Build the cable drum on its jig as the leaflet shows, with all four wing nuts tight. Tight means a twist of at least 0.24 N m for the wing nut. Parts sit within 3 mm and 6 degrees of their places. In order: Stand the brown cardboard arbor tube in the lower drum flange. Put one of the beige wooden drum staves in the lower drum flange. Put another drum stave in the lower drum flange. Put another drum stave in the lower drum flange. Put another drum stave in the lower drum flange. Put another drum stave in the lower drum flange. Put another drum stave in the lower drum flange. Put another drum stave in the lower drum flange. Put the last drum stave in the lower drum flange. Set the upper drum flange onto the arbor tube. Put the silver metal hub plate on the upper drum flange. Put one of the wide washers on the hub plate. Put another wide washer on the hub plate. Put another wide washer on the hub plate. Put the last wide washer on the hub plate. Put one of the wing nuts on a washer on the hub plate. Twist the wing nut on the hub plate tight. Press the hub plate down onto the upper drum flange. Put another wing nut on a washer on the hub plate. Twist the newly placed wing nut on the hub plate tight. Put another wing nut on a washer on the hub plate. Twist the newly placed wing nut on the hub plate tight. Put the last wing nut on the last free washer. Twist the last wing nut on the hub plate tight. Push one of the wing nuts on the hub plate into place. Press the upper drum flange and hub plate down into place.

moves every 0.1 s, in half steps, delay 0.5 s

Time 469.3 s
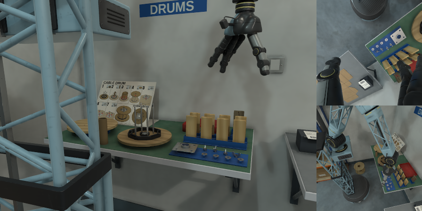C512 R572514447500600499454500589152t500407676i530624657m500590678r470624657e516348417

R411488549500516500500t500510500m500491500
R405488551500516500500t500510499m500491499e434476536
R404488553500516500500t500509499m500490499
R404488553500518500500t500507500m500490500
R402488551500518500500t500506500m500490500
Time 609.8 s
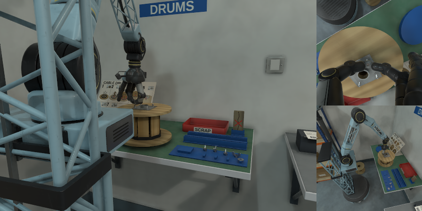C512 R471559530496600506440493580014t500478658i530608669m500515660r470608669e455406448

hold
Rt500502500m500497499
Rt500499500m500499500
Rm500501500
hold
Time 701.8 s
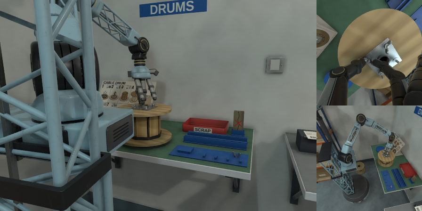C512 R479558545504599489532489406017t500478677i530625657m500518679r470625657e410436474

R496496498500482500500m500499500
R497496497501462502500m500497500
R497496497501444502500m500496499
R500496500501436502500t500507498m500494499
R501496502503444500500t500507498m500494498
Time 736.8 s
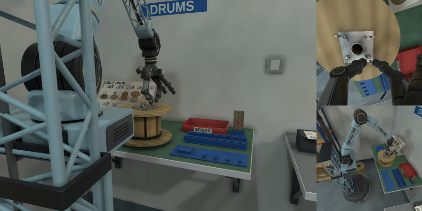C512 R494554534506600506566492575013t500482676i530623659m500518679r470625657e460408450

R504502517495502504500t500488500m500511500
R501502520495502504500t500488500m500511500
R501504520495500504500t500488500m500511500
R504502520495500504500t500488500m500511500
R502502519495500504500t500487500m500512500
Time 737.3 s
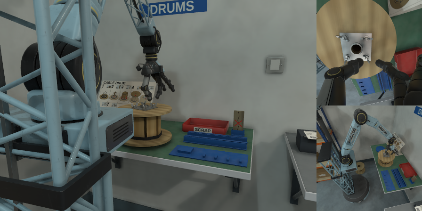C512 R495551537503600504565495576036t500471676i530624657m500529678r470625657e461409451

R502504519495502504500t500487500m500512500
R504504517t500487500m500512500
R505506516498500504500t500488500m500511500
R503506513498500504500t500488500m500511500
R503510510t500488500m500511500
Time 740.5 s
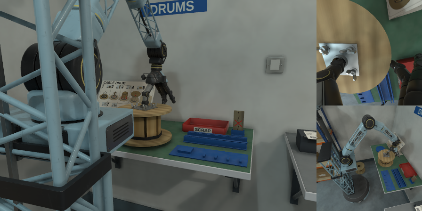C512 R496564548496600496566506575116t500426677i530620661m500566679r470620661e467423467

Ri500493504r500492505
hold
R498500501500496500500t500524501i500495502
R495500504500492500500
R492500506498488501500i500497501
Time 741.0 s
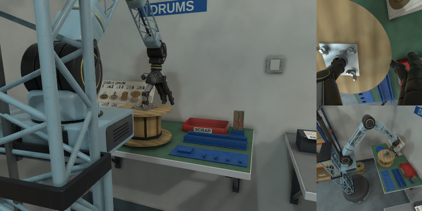C512 R496564548496600496566506575115t500427677i530607670m500566679r470607670e467423467

R491500508498482501500i500497501
R489500509500480500500
R486500509500478500500
R486500509498476501500
R487500506500476503500
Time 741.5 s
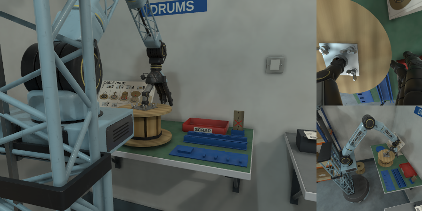C512 R496564548496600496565506575115t500427676i530598675m500566679r470599675e467423468

R487498506500478503500
R488500504498482501500
R490500503498484501500
hold
hold
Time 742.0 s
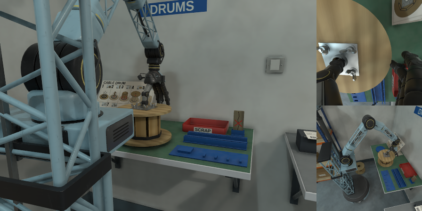C512 R494564551497600495554506584115t500427676i530595676m500565679r470599675e466423468

hold
hold
Rt500519501m500471499
Rt500507501m500489501
Rt500499500m500500501
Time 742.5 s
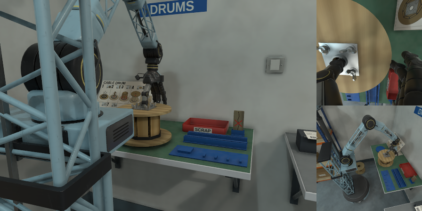C512 R492564552498600495545506589115t500427676i530595676m500565679r470599675e467424469

Rm500500501
Rt500499500m500499500
R499500498500496500500m500499500
Rt500497501m500501500
Rt500493501i500508496m500506500r500507496
Rt500493500i500519490m500511499r500514491
Ri500520488m500509499r500515491
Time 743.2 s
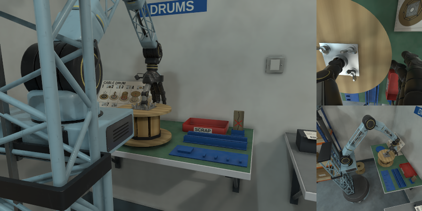C512 R491564552497600494543506590120t500425676i530595676m500569679r470599675e467424469

Rt500499499i500517488m500504499r500514490
R503500500500502500500i500512491r500512490
R504498499500506500500i500508494r500509492
R504482499i500504496r500506495
R500458500
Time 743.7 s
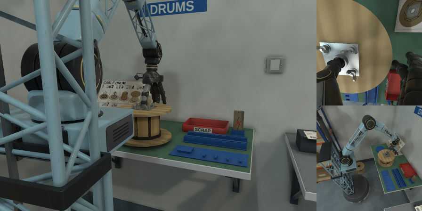C512 R491564551497600494542506591135t500418677i530608669m500577678r470608670e467424469

R499436496i500502498r500502499
R497430490t500501500
R493420472502500499500
R488410450504500499500
R483406439506500498500
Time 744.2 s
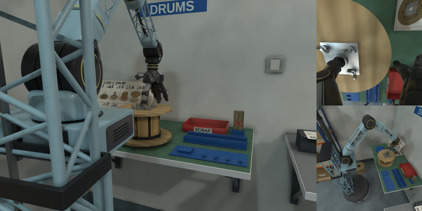C512 R492563551497600495544506590137t500419676i530624658m500579678r470623658e467423468

R485412440505500496500
R488432453
R492454468500500500500
R499478486500500500500
R499494496
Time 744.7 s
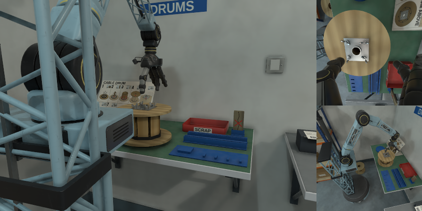C512 R490540544498600498544503590136t500419676i530623659m500579678r470624658e463411454

hold
hold
hold
hold
hold
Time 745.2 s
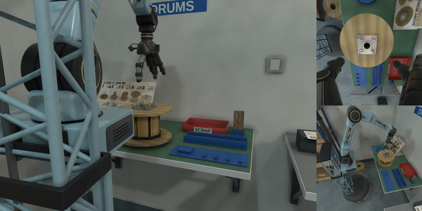C512 R488527534500600501544499590136t500419676i530623659m500579678r470624658e459401438

hold
hold
hold
hold
hold
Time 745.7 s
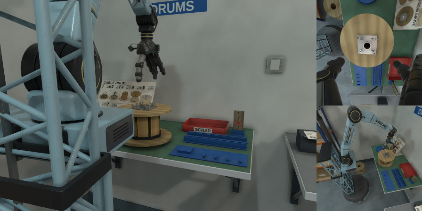C512 R488527534500600500544500590136t500419676i530623659m500579678r470624658e459401438

hold
hold
hold
hold
hold
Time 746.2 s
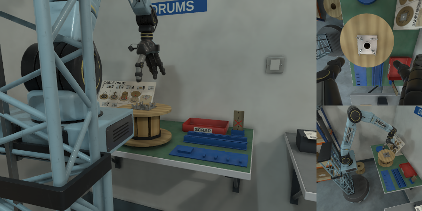C512 R488527534500600500544500590136t500419676i530623659m500579678r470624658e459401438

done
